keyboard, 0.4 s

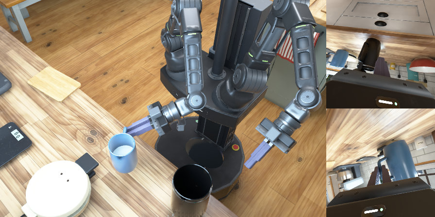R -118 840 594, -90 32 -30, 30 -5 -95, 11. L 274 812 456, -61 64 -46, 60 0 -80, 0. Camera 1900, 0 77 64, 100 0 0

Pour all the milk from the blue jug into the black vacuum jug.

R> d13 r31 s29 q16 x11
